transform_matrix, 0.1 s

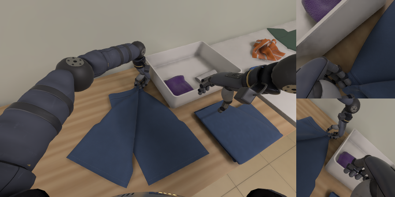R 392 -215 1033, 0 0 -100, 88 48 0, 72, tips 15 3 124, 21 90 126, 4 90 125, -12 91 122, -27 91 109. L 633 56 838, -22 49 -84, -35 77 54, 16, tips 15 -31 124, 21 -62 125, 4 -62 125, -12 -62 122, -28 -64 109. Base. Head 0 53. Camera 125 0 1392, 61 0 -80, 0 -100 0
right matrix: -0.478 0.878 0.001 0.392 0.878 0.478 -0.003 -0.215 -0.003 -0.001 -1.000 1.033; gripper: 0.072; thumb: 0.015 0.003 0.124; index: 0.021 0.090 0.126; middle: 0.004 0.090 0.125; ring: -0.012 0.091 0.122; little: -0.027 0.091 0.109
left matrix: -0.909 -0.352 -0.225 0.633 -0.418 0.765 0.490 0.056 0.000 0.539 -0.842 0.838; gripper: 0.016; thumb: 0.015 -0.031 0.124; index: 0.021 -0.062 0.125; middle: 0.004 -0.062 0.125; ring: -0.012 -0.062 0.122; little: -0.028 -0.064 0.109
base: 0.000 0.000 0.000
head: -0.001 0.920

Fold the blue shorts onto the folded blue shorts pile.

right ring: -0.013 0.091 0.122; little: -0.028 0.093 0.109
left matrix: -0.909 -0.356 -0.218 0.634 -0.418 0.770 0.483 0.055 -0.004 0.529 -0.848 0.838; gripper: 0.023; thumb: 0.015 -0.028 0.124; index: 0.021 -0.066 0.125; middle: 0.004 -0.065 0.125; ring: -0.012 -0.066 0.122; little: -0.027 -0.068 0.109
head: -0.001 0.922
